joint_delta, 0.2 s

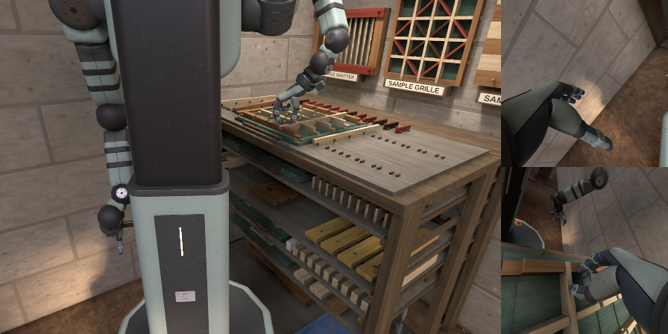R joints 125 28 -50 137 -55 -13 -131, 227 -297 890, 0 -1 -100, 26 97 -1, 21, tips 13 22 104, 20 55 105, 6 55 105, -8 34 55. L joints 24 1 9 53 34 66 43, 155 258 490, 7 3 -100, -90 -42 -8, 81, tips 13 10 103, 18 -89 104, 3 -89 105, -11 -90 102. Torso joints 769. Base. Camera -739 -89 1150, 91 -9 -40, -9 -100 3

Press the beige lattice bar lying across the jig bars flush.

R483516516482502501502499t500501500i500500500m500500500r500500499 L504501503508505504502500 T498 B500500500
